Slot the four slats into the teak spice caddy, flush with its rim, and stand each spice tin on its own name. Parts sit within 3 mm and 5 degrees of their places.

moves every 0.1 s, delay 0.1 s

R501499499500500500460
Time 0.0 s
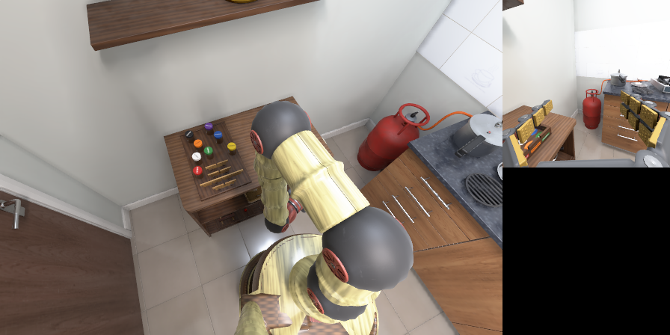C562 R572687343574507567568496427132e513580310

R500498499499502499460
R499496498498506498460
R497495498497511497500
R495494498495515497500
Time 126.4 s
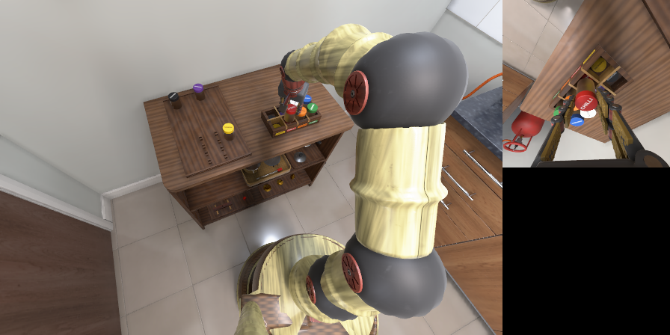C562 R541665405514594532410499543044e541542296

R501504498
R501504498
R501503499
R500503499
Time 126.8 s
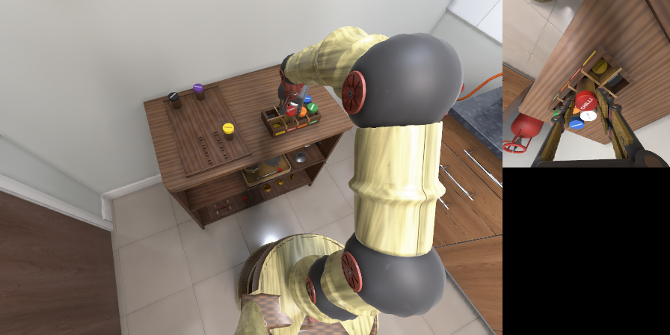C562 R541667405515594532410499543044e541543296

R500503499
R501504499
R501504499
R501503499
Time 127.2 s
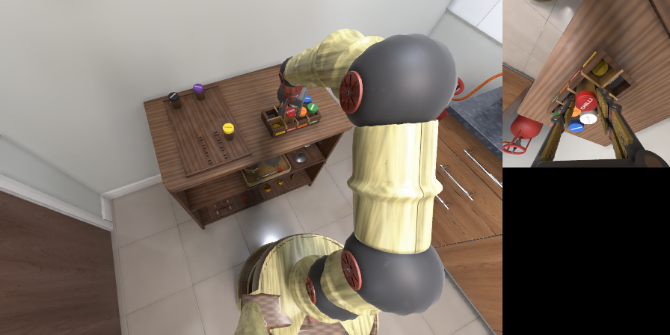C562 R541670405515594532410499543044e540544297

R501503499
R501503499
R501504499
R501504499
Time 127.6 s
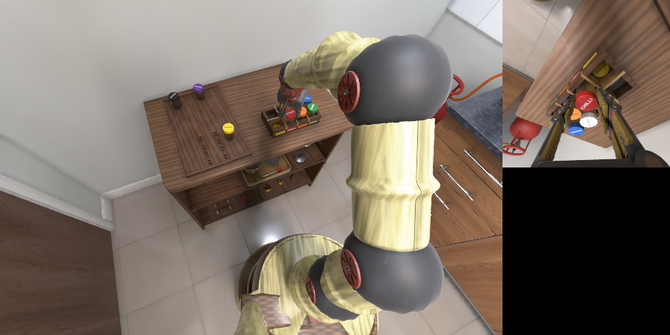C562 R541672405515594532410499543044e540545298

R501504499
R501503499
hold
hold
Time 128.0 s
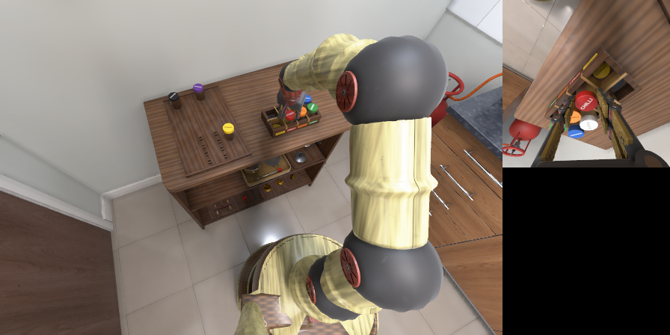C562 R541673406515593532410499543044e540546299

R501500499500500500512
hold
hold
hold
hold
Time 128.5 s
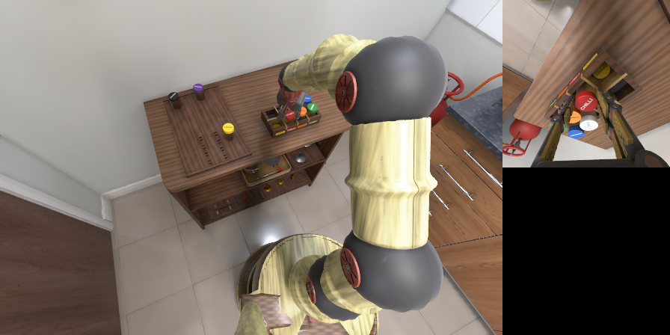C562 R541674405515594532410499543050e540546299

hold
hold
hold
R500489499
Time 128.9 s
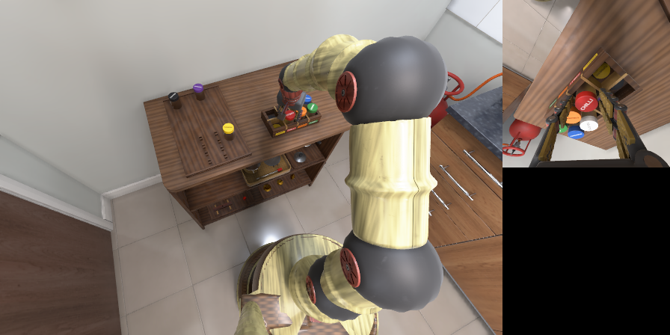C562 R541674405515594532410499543056e540546299

R500478500
R497465501
R492460502
R480465508500498501500
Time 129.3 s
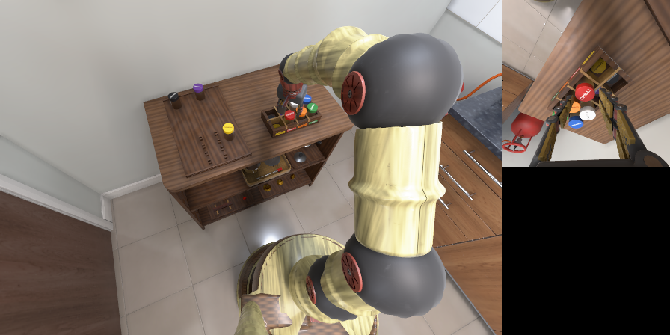C562 R538660406515593533410499543056e540542295

R467477514500496500500
R456490519500491500500
R451498520500487500500
R450500520501484500500
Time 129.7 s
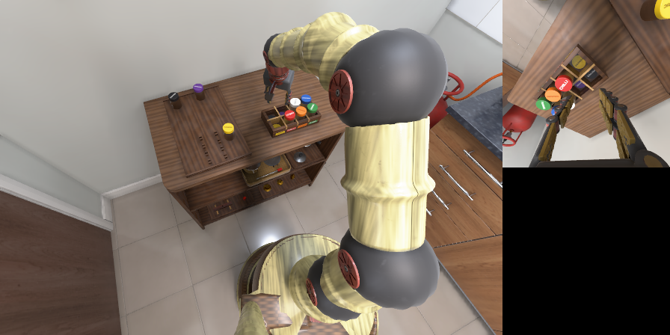C562 R522656413511594534405500532056e535543298

R450499520502484501500
R450499520502484501500
R450499520501484501500
R449500520501483501500
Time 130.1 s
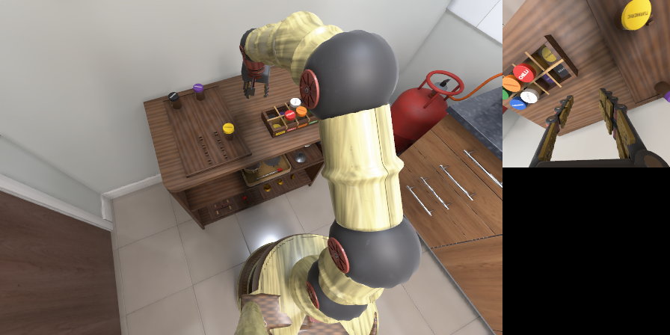C562 R498657423502593536400500506056e528548306

R449500521501483501500
R449500520502484501500
R450500520502484501500
R450499520502483501500
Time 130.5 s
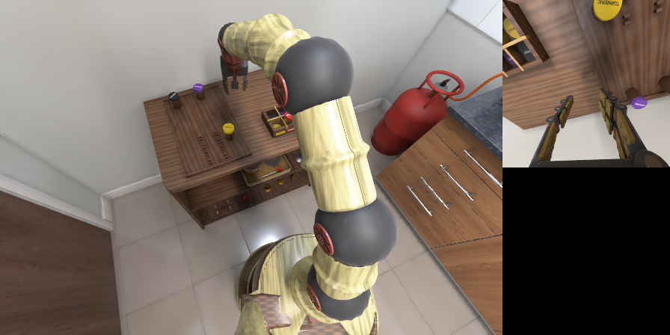C562 R479657431495593537401500486056e520555314

R450499520501483501500
R450499520501484501500
R450500521502484501500
R453500519502486501500
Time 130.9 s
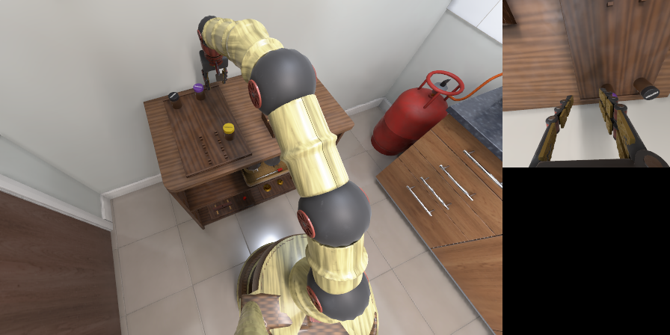C562 R458658440486593535407500463056e511566323

R458500517501488501500
R465503514501493501500
R472508511
R482512507
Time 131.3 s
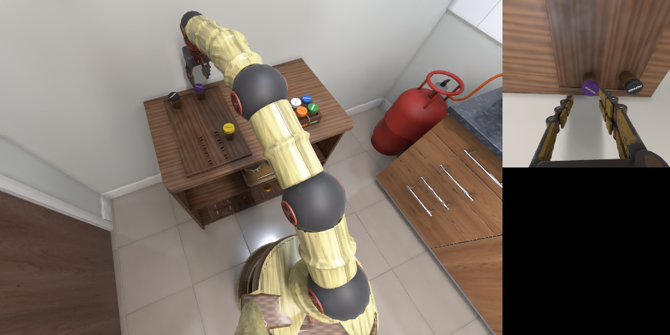C562 R443660446482593533412500453056e503579330

R490513503
R497508501
hold
hold
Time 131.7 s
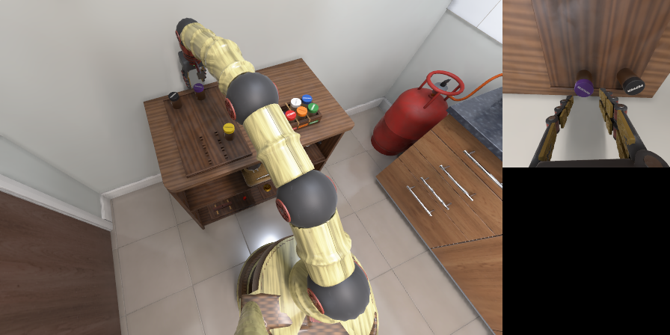C562 R439665447482592534412500453056e501582332

hold
hold
hold
hold
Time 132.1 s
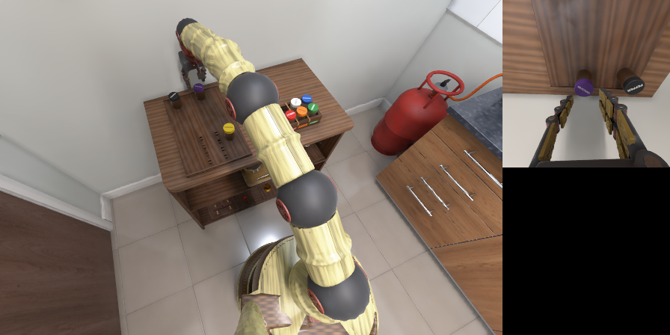C562 R440665448482592534412500453056e501582332

hold
hold
hold
hold
R502497498
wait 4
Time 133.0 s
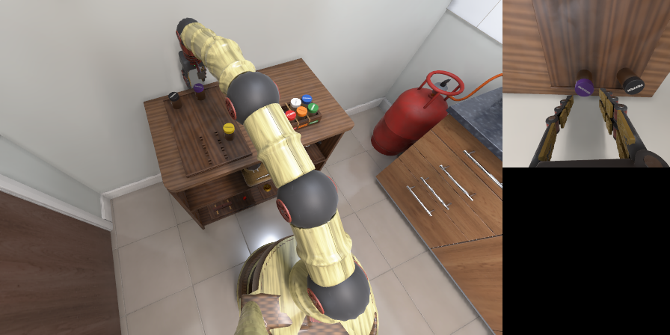C562 R440664447482592534412500453056e501582331

R503505498
R505512498
R505517498
R503516499
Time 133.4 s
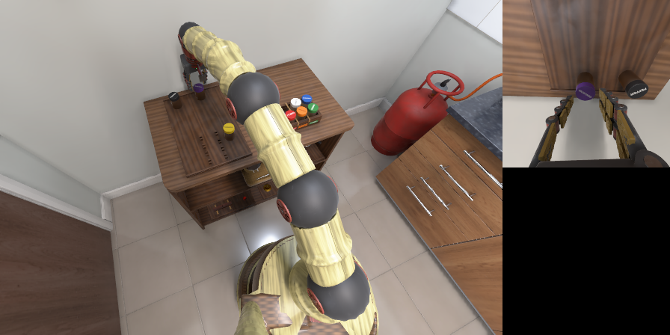C562 R441670447482592534412500453056e502583332

R502513499
R501510499
R501504498
R501500498
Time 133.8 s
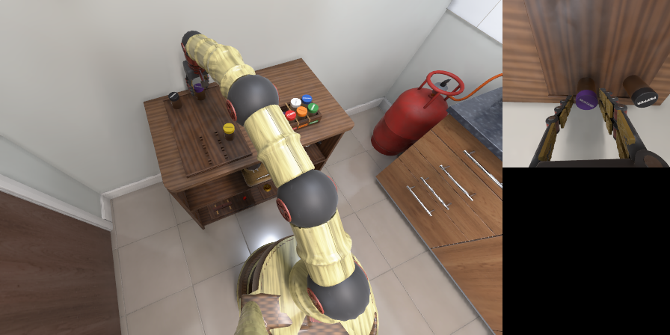C562 R441675447482592534412500453056e501585332

hold
hold
R501498499500500501481
R501498499
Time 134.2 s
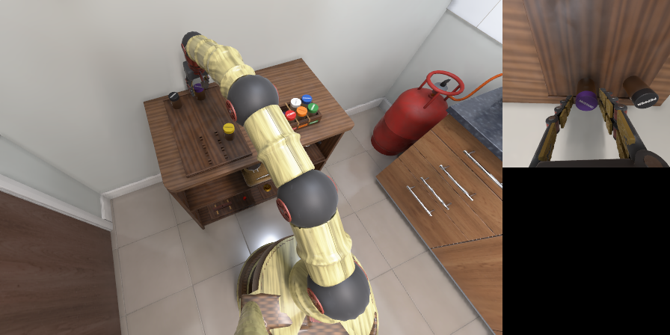C562 R441674447481592534412499453056e502584332

hold
hold
hold
hold
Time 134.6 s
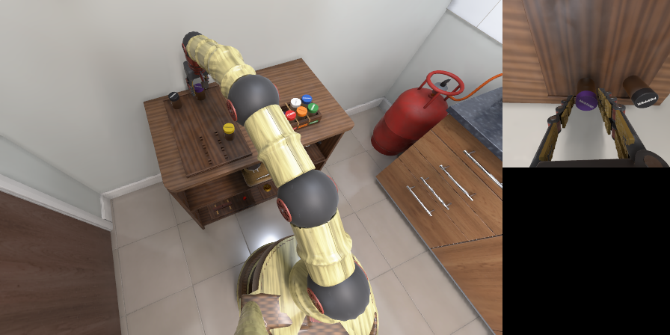C562 R441674447481592534412499453045e502584332

hold
hold
R501498498500500500492
hold
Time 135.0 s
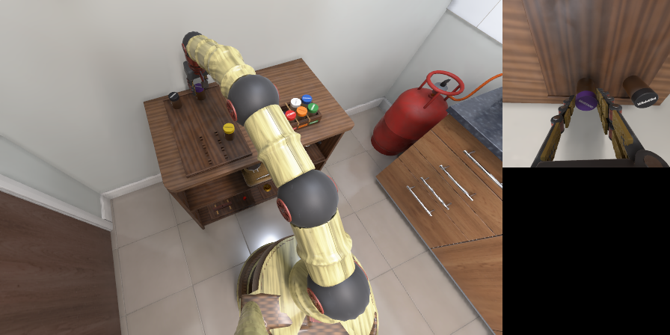C562 R441674447481592534412499453044e502584332

hold
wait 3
R501488499
R503477499
R510465497501500500500
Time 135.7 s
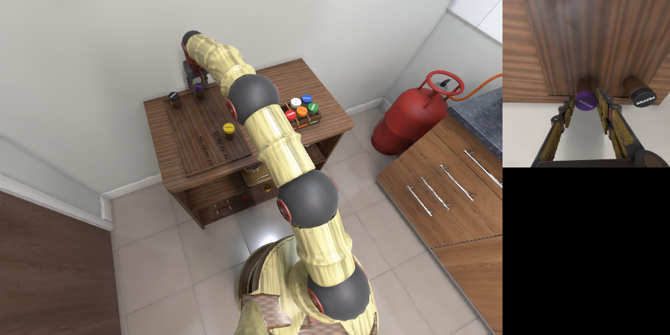C562 R442669447481592534412499453044e502582331

R520462493
R532468489500504500500
R543479486499508500500
R551490484499512500500
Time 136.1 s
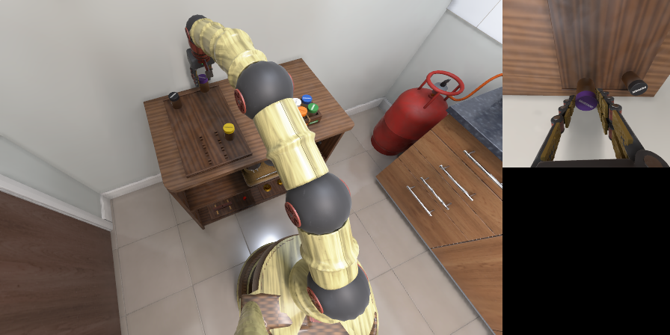C562 R456659443483592536408499460044e509570326

R553492483500515500500
R554493482500516499500
R554492482499516499500
R555493483499517499500
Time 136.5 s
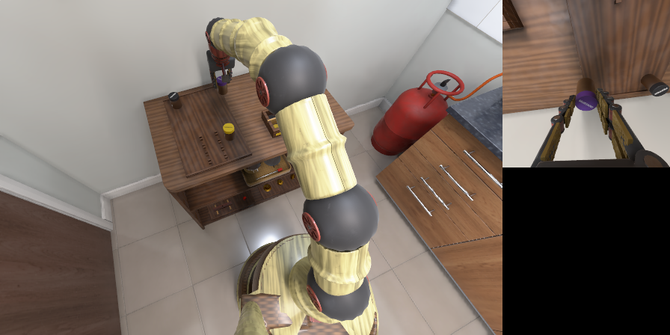C562 R478656436492592539402499482043e519558317

R555493484499517499500
R554493483499517499500
R554492483500517499500
R555493483500517499500
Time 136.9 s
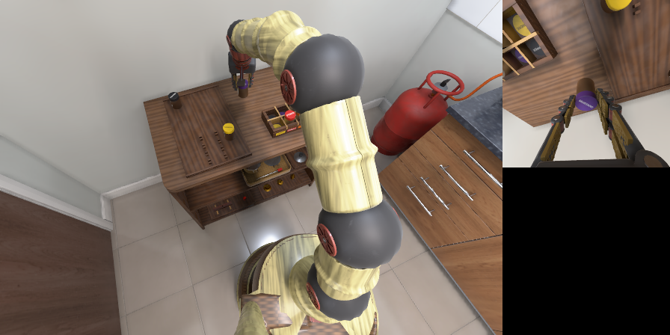C562 R500654429502592540400499506043e527550309

R555493483499517500500
R554493483499516500500
R553493484500516499500
R545494485500513499500
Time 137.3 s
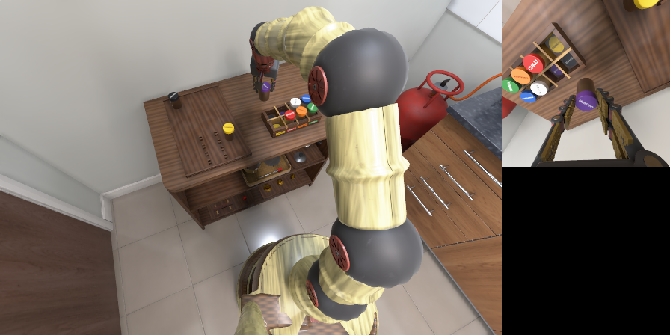C562 R522652422510592538404499529043e534545302

R537497488499510499500
R529501491
R524507493
R519513494
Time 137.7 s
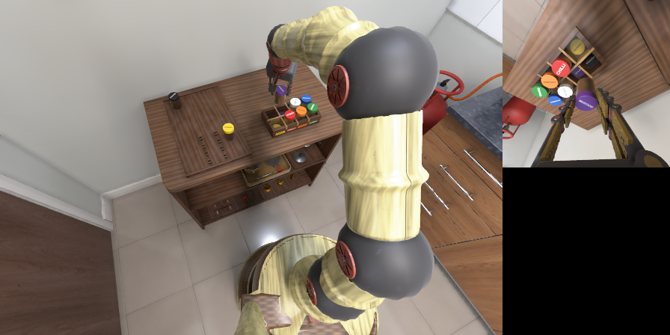C562 R533655418513592536406500535044e538544300

R513516495
R508518496
R504517498
R502509499
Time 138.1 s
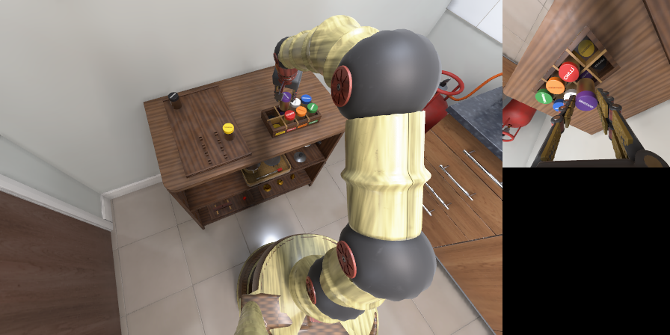C562 R536662418513592536406500535044e539545302

R501502499
hold
hold
hold
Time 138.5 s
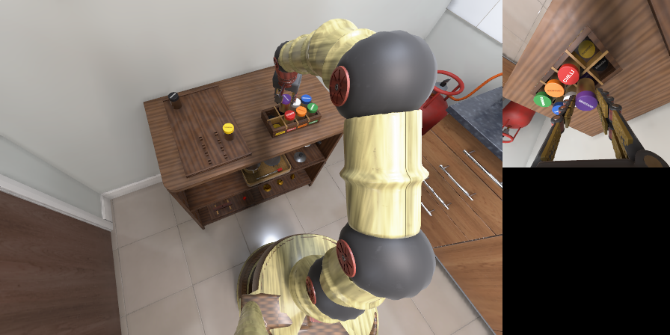C562 R536663418513592536406500535044e539546302

hold
hold
R500498500
hold
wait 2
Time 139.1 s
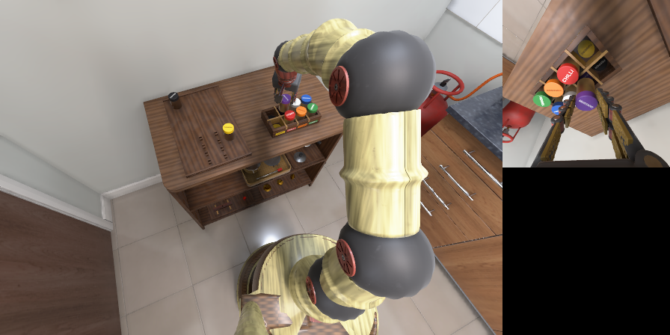C562 R536663418513592536406500535044e539546302

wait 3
R501499498
R500502498500500501500
R500503498
R501504499
R501504499
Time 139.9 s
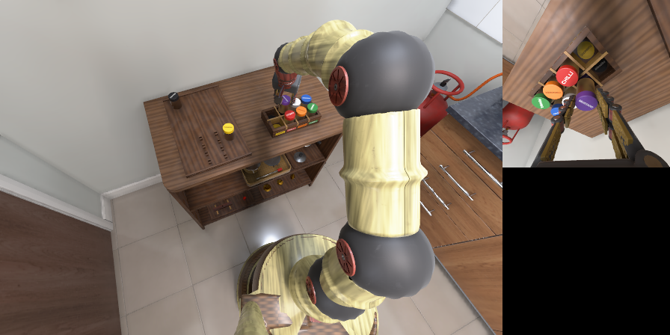C562 R536665418513592536406499535044e539546303

R501504499
R501503499
R501503499
R501504499
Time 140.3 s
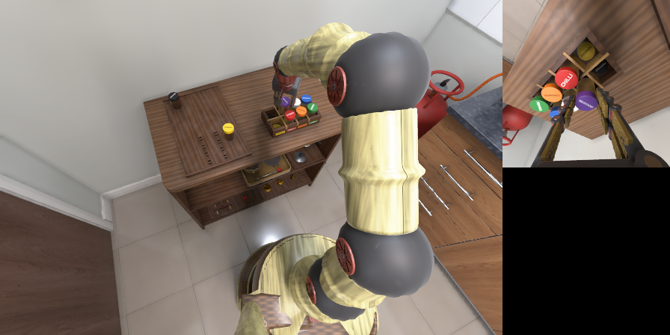C562 R536667418513592536406499535044e539547304

R501504499
R501504499
R501503498
R501504498
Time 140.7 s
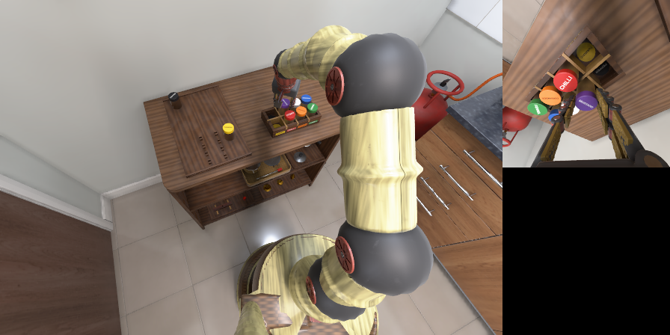C562 R536669417513592536406499535044e539548305

R501504499
R500504499
R500503499
R501503499
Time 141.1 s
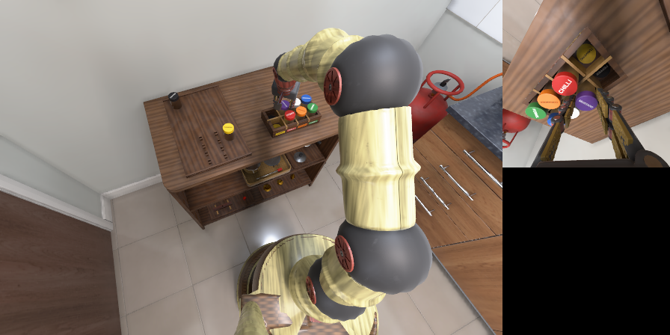C562 R536672417513592536406499535044e538549305

R501503499
R501502499
hold
R501500499
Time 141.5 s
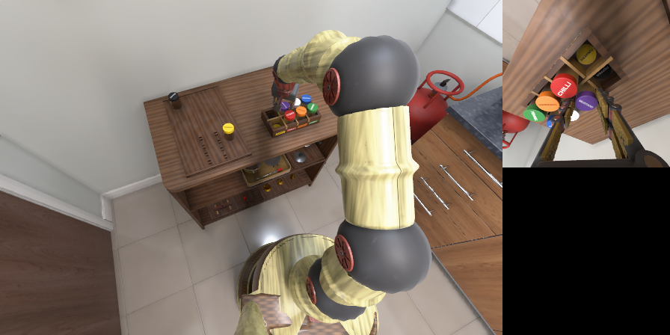C562 R536673418513592537406499535044e538550306

hold
hold
R501498499
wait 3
R501499499501500500512
hold
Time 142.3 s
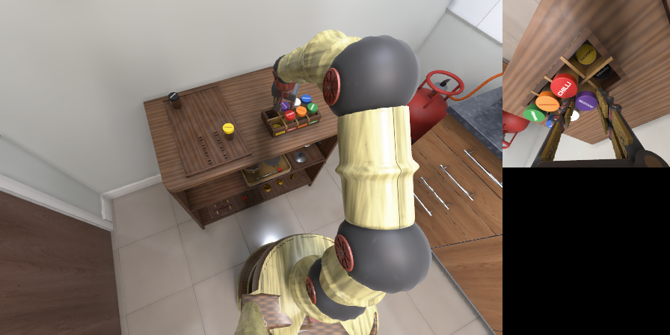C562 R536673418513592537406499535044e538549306

R501498499500500500500
hold
hold
hold
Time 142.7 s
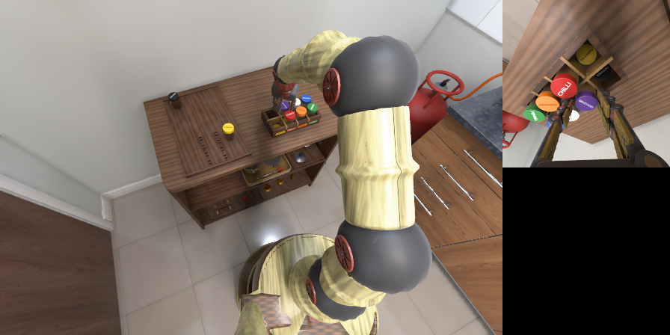C562 R536673417513592537406499535055e538549306

hold
hold
R500489499
R500479499
R498465500
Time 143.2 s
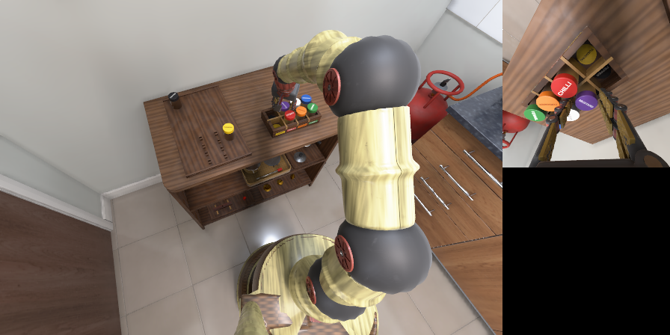C562 R536669417513592537406499535056e538548304

R493459500499500500500
R479462503
R465474505499499500500
R454489507499495500500
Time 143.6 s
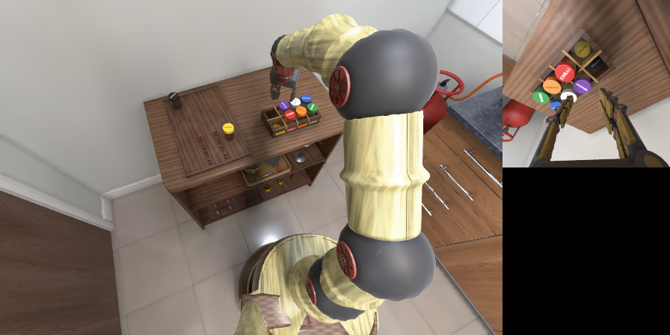C562 R527655419513592536406500534056e536545301

R447497508500492500500
R445501507500491501500
R445500507500491501500
R445500507500490501500
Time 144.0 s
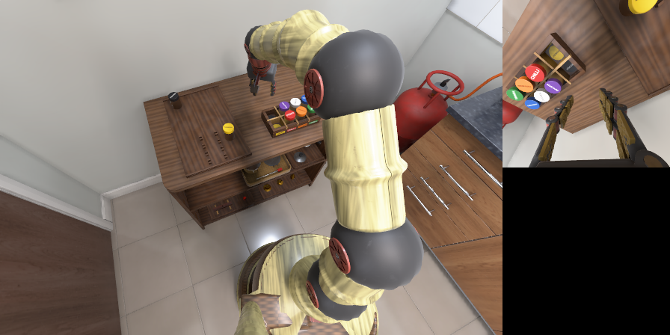C562 R507655422509593537403500524056e528548305

R444501507500490501500
R444501508500490501500
R445501508500490500500
R445501507500491500500
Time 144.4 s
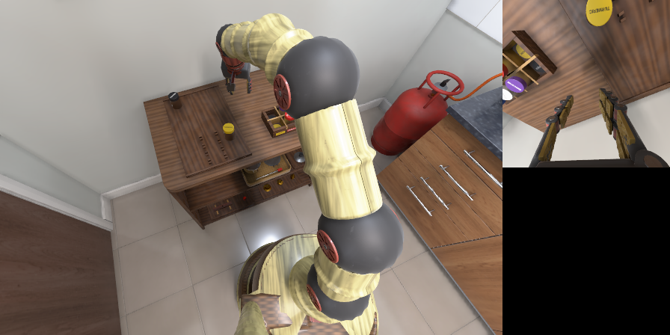C562 R484656426504593537401500510056e518554311

R445500507500491501500
R444500507500490501500
R445500508500490501500
R445501508500490501500
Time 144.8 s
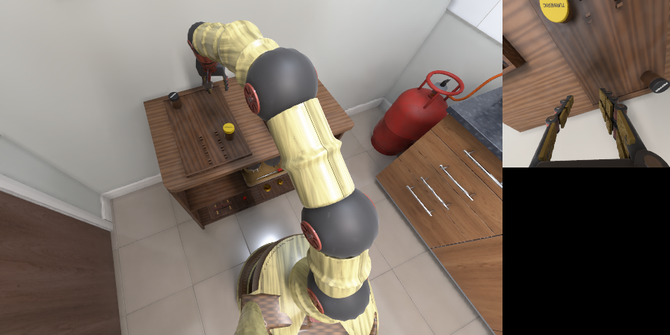C562 R460657429499593536400501497056e507562316

R445500508500490501500
R445500507500491501500
R445500507500491501500
R449501506500491501500
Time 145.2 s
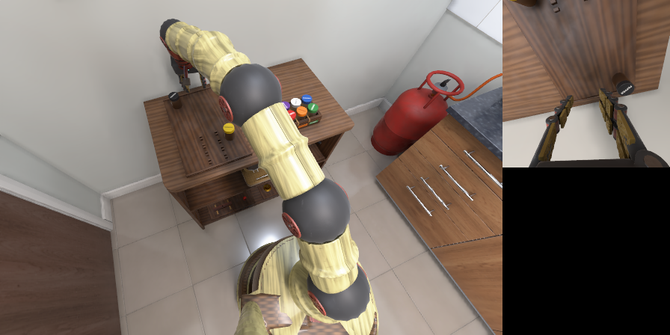C562 R433658433494594534402500482056e496575323

R454501506501492501500
R460504505
R468508504
R479513502
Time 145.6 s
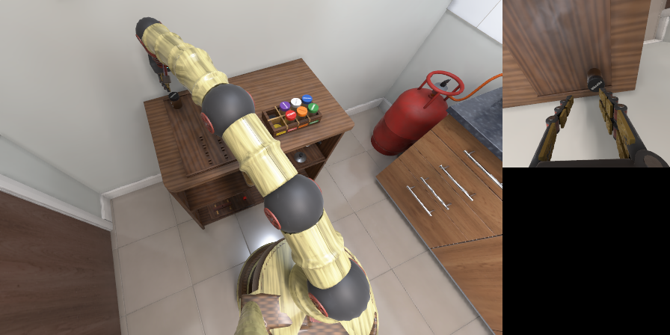C562 R416660436491594534403500475056e486591328

R490514501
R498509499
hold
hold
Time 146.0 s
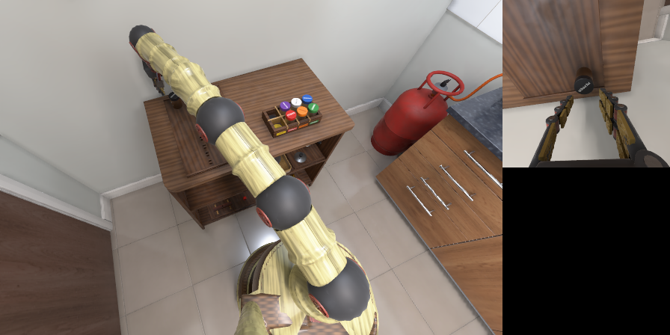C562 R413665437491593534403500475056e484596328

hold
hold
hold
hold
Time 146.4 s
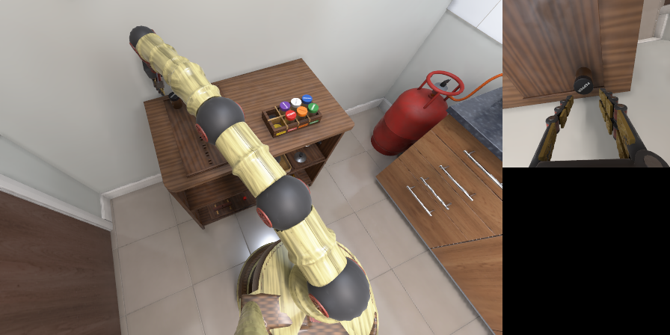C562 R413665437491593535403500475056e484596329

R503498497
R503498497
hold
hold
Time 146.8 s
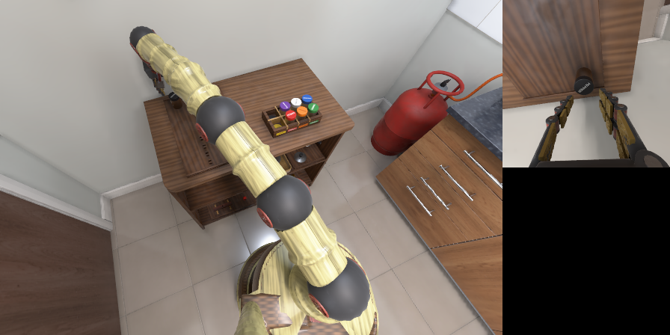C562 R413665437491593535403500475056e484595328

hold
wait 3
R504504495501500500500
R506511492502499501500
R506514490503499501500
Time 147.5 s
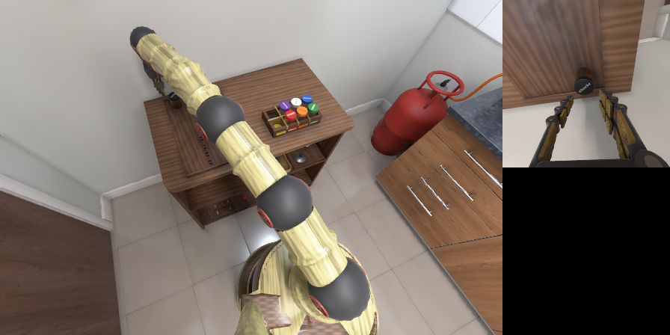C562 R414668435490593536403500474056e485592327

R506513492
R503512495
R502511498
R501505499
